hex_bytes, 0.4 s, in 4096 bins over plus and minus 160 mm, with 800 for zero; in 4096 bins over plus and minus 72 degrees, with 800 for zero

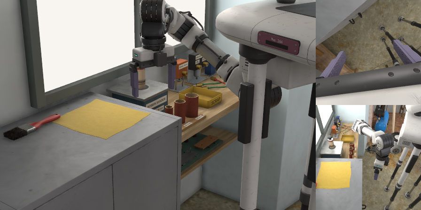R -12 479 1324, 0 100 0, 84 0 54, 110. Base. Camera 815, 0 37 93, 100 0 0

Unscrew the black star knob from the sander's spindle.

8008008008008008000009EF86A800
